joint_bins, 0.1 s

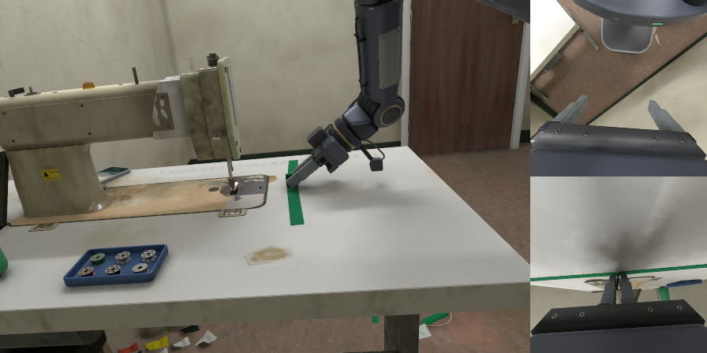R joints 69 43 -37 108 -57 -63 31, 143 -690 17, 56 -56 -61, 71 71 0, 8. L joints -46 32 0 89 -14 75 51, 373 -55 278, 0 0 -100, 0 100 0, 110. Torso joints 478. Camera 660 -154 305, -60 -72 -35, -74 66 -11

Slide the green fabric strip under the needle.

127 128 128 126 128 129 129 7 128 128 128 128 128 128 128 255 128
